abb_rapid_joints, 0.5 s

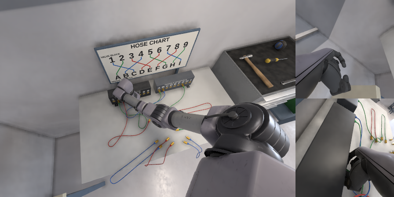R joints 31 6 48 -1 -90 148, 529 -364 43, 37 21 -91, -80 -43 -42, 0, tips 10 38 107, 22 56 110, 5 45 63, -12 43 56, -28 40 51. L joints -25 15 140 0 -50 0, 406 310 295, 48 15 -86, -87 21 -45, 12, tips 16 -28 108, 23 -66 109, 5 -43 74, -11 -40 66, -27 -38 59. Torso joints 601. Base. Head -58 62. Camera 194 -55 896, 25 -40 -88, -85 -52 0
T_ROB_R: MoveAbsJ [30.7,6.0,48.2,-0.9,-89.7,148.1], vmax, fine, tool0;
T_ROB_R: g_MoveTo 0.0;
T_ROB_R: Set_thumb [10.0,38.0,107.0];
T_ROB_R: Set_index [21.7,55.8,109.5];
T_ROB_R: Set_middle [5.0,44.8,62.9];
T_ROB_R: Set_ring [-11.8,43.3,55.6];
T_ROB_R: Set_little [-27.8,40.3,50.9];
T_ROB_L: MoveAbsJ [-25.1,15.4,140.0,0.2,-49.8,0.2], vmax, fine, tool0;
T_ROB_L: g_MoveTo 11.8;
T_ROB_L: Set_thumb [15.8,-27.7,107.9];
T_ROB_L: Set_index [22.6,-65.8,109.3];
T_ROB_L: Set_middle [5.0,-43.2,73.9];
T_ROB_L: Set_ring [-11.3,-39.8,65.9];
T_ROB_L: Set_little [-27.1,-37.7,59.2];
Set_torso [601.5];
Set_base [0.0,0.0,0.0];
Set_head [-58.3,62.1];

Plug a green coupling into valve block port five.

T_ROB_R: MoveAbsJ [29.8,5.5,49.3,-1.0,-90.0,148.2], vmax, fine, tool0;
T_ROB_R: g_MoveTo 0.3;
T_ROB_R: Set_thumb [15.8,51.3,99.4];
T_ROB_R: Set_index [20.6,40.5,99.4];
T_ROB_R: Set_middle [5.0,44.8,62.8];
T_ROB_R: Set_ring [-11.7,43.3,55.5];
T_ROB_R: Set_little [-27.6,40.4,50.9];
T_ROB_L: MoveAbsJ [-25.3,16.0,140.0,0.1,-49.6,0.8], vmax, fine, tool0;
T_ROB_L: g_MoveTo 11.6;
T_ROB_L: Set_thumb [15.8,-27.5,107.9];
T_ROB_L: Set_index [23.2,-65.8,109.3];
T_ROB_L: Set_middle [5.0,-43.2,73.7];
T_ROB_L: Set_ring [-11.4,-39.7,65.8];
T_ROB_L: Set_little [-27.4,-37.9,59.0];
Set_base [-0.3,0.2,0.0];
